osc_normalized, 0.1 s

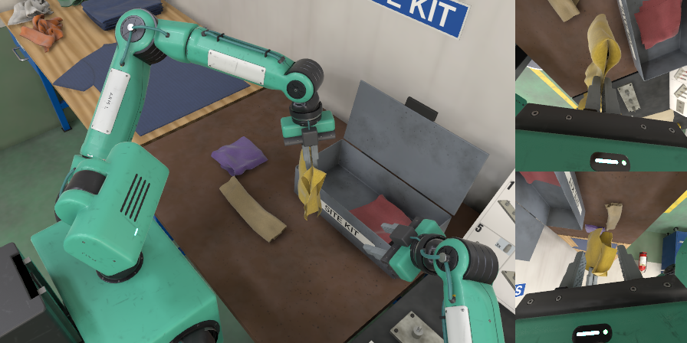R 490 -227 293, 11 77 -63, -96 -9 -28, 48. L 522 3 311, 0 -21 -98, 81 -57 13, 4. Base. Camera -7 -480 1012, 43 55 -71, 78 -63 -2

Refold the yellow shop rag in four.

[0.006, 0.009, 0.007, 0.034, 0.055, -0.021, 0.12, -0.004, -0.001, 0.002, -0.005, 0.027, 0.093, 0.90, 0.000, 0.000, 0.000]
